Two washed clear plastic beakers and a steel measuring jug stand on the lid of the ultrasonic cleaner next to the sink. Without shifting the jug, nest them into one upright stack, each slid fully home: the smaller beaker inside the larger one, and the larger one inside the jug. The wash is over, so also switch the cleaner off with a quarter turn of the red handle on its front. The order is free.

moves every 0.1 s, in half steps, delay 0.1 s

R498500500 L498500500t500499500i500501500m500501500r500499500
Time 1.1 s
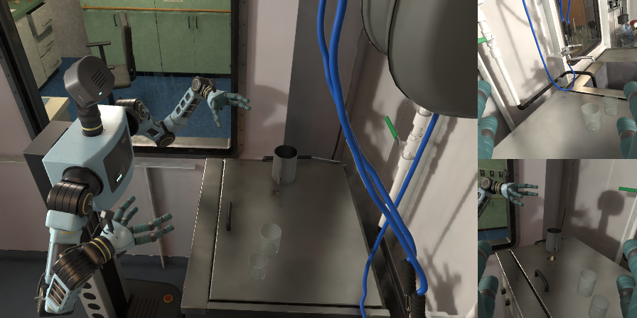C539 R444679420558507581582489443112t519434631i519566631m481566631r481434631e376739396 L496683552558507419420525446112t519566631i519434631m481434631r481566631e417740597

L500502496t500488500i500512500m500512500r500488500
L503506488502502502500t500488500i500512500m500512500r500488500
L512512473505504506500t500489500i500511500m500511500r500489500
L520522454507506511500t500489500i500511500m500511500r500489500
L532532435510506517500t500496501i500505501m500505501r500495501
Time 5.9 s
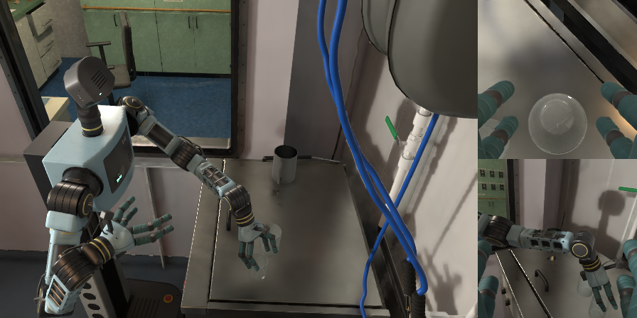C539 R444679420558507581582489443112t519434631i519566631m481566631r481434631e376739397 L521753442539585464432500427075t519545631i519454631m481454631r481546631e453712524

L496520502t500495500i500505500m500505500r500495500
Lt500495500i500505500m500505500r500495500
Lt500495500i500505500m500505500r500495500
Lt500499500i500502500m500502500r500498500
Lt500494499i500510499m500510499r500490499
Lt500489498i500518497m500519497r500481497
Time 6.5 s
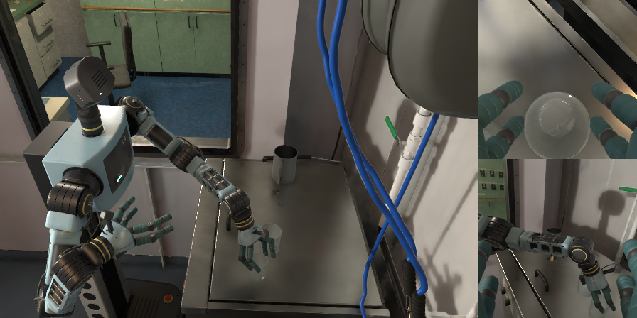C539 R444679420558507581582489443112t519434631i519566631m481566631r481434631e376739397 L521756442539585464432500427059t519537631i519462631m481461631r481539631e453713523

Lt500486498i500522496m500523496r500477496
L498492504t500504501i500495501m500501500r500499500
L498482504m500501500r500499500
L498464502i500486502m500502500
L498448502500498500500r500497500
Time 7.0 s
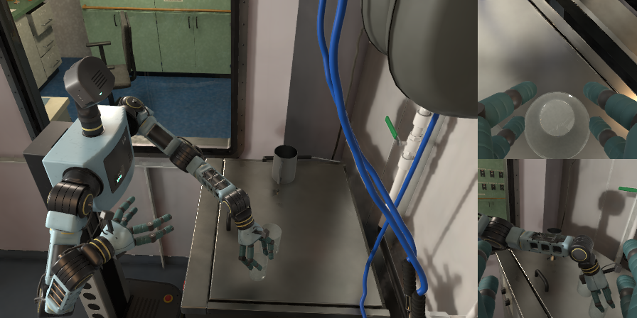C539 R444679420558507581582489443112t519434631i519566631m481566631r481434631e376739397 L521755442539585464432500427046t519533631i519471631m481462631r481538631e453713523

L498426502e512470499
L499408506500496500500m500504500r500496500e516462502
L504396520500494500500e521458510
L511394537500490500500m500505500
L524410564500488500500r500495500
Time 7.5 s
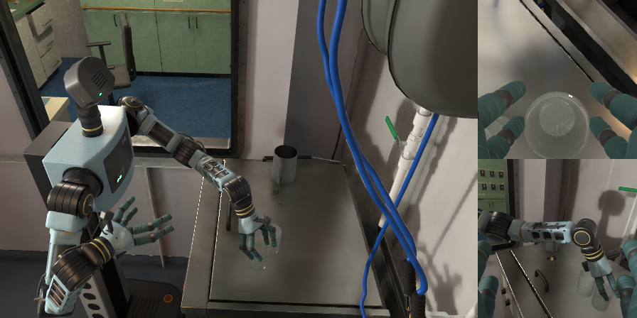C539 R444679420558507581582490443112t519434631i519566631m481566631r481434631e376739396 L521742442540585464433500426055t519536631i519465631m481462631r481538631e456707524

L534434585500486500500m500505500
L539464599500484500500m500505500r500494500
L539486599500484500500m500506500
L534498587500486500500
L527502570500490500500r500494500
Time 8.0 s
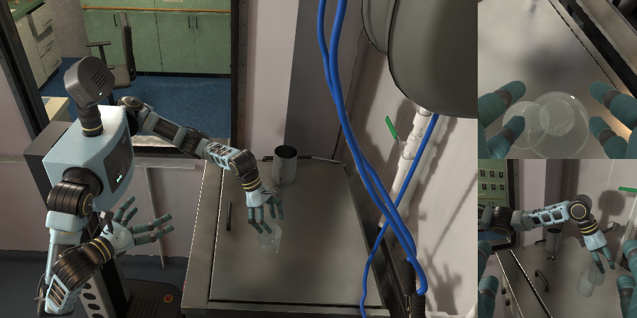C539 R444679420558507581582489443112t519434631i519566631m481566631r481434631e376739397 L529727459543585469441500419056t519536631i519464631m481462631r481537631e461706534

L519502548m500507499r500493499
L511500533500496500500
hold
Lm500508499r500493499
Lr500492499
